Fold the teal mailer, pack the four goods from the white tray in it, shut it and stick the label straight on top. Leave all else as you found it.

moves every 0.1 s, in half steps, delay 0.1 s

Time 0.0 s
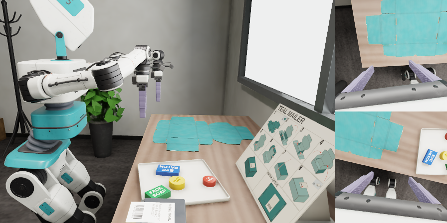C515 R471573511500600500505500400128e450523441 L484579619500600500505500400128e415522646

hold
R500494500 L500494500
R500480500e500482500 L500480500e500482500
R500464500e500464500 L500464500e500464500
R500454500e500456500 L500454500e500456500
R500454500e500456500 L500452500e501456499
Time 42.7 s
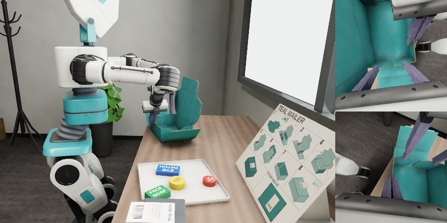C515 R476608573485586549595499531002e498528469 L492598596503600501405503469092e436523647

L510516504497500503500
L503518503
R499516501 L501522501
L501526501
hold
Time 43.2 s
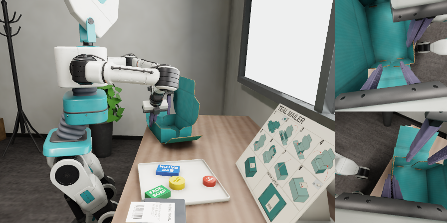C515 R477608573485586549595498531002e498528469 L491598595502600500405502469064e436524647

hold
R499516501497502503527
hold
hold
hold
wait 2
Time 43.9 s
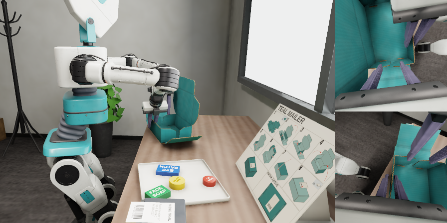C515 R476610573485586548595500531029e498529470 L491599595502600500405502468064e437524646

L502526504
hold
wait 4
R507482490e500484489
R513448471e499462463
R519424455e496454442
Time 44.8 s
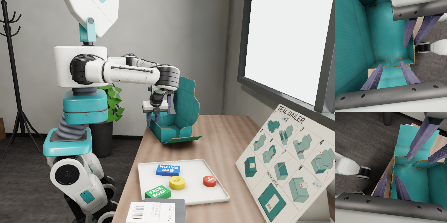C515 R477606571485586548595500530029e498528469 L491598595502600500405502469064e436523647

R521424448499504504500e487460434
R526432445499512510536e483466427
R536448438499524518500
R544460429498534526500
R548468424498538531500
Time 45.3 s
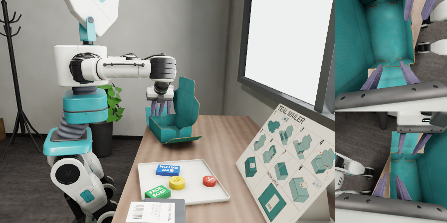C515 R484587555484585550598509517029e494518450 L491599595502600500405502469064e437523646

R551470424498540531500
R552472426498542531500
R552474426497544533500
R552476426497542533500
R552482426497540533500
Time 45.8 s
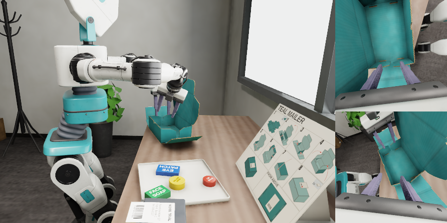C515 R498579534480580556590538478065e483519428 L491599595502600500405502469064e437523647

R551492427497540533500e465498465
R548506430497538533500e471500470
R548516433497536533500
R548522433499536534500
R547526434497538535500
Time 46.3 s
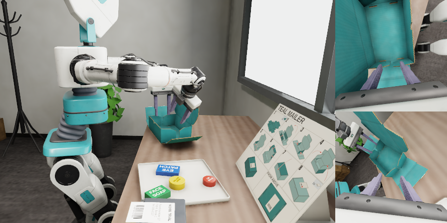C515 R512579512478574564556563446065e473521418 L491599595502600500405502469064e436524647

R548526433497536535500
R550526434499536534500
R538520450498528526500
R518510478499512513500
hold
